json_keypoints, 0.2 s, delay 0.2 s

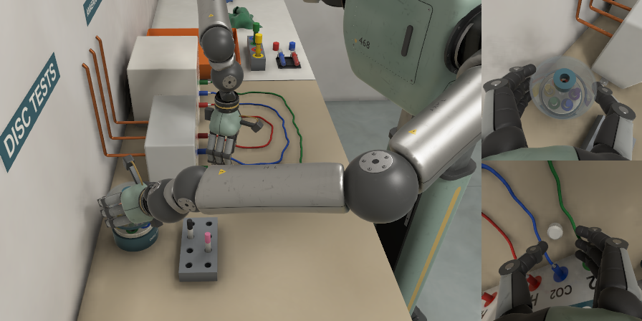R 390 -216 70, 1 0 -100, 73 69 1, 44, tips 0 -32 145, 23 30 147, 0 30 147, -23 30 147. L 673 -98 116, 17 -78 -60, -98 -20 -2, 94, tips 0 59 145, 23 -48 147, 0 -53 146, -23 -51 146. Base. Camera 778 644 790, -35 -70 -62, -90 44 2
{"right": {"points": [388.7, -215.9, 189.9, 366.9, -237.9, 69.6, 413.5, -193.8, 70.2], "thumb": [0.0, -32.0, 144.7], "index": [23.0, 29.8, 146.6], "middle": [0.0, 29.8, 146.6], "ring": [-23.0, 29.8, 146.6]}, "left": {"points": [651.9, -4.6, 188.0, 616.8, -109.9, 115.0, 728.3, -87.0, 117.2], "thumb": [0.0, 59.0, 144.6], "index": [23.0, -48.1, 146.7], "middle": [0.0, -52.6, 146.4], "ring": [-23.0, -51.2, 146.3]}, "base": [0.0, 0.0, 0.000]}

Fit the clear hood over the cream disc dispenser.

{"right": {"points": [388.8, -215.9, 189.8, 366.8, -238.1, 69.5, 413.8, -193.7, 70.1], "thumb": [0.0, -32.3, 145.0], "index": [23.0, 30.2, 146.6], "middle": [0.0, 30.2, 146.6], "ring": [-23.0, 30.2, 146.6]}, "left": {"points": [650.6, -8.4, 179.3, 622.6, -112.1, 106.4, 719.7, -92.2, 108.2], "thumb": [0.0, 41.2, 145.3], "index": [23.0, -40.9, 146.7], "middle": [0.0, -40.5, 146.5], "ring": [-23.0, -40.1, 146.3]}}
